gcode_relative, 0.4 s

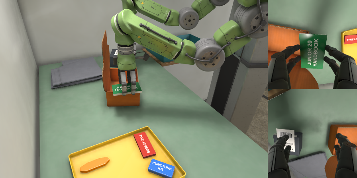R 400 -216 150, 0 -1 -100, -2 100 -1, 126, tips 18 -74 146, 18 74 147, -18 74 146, -18 -74 147. L 426 139 121, 0 1 -100, -14 99 1, 67, tips 19 42 146, 18 -41 147, -18 -41 147, -18 42 146. Base. Camera 427 812 540, -4 -84 -54, -100 5 0

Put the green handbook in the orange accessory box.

T1 G91 G1 X0.2 Y-0.3 Z-0.2
T2 G91 G1 X9.1 Y-88.9 Z-5.1 A0.1 B-0.3 C-5.0 S52.6
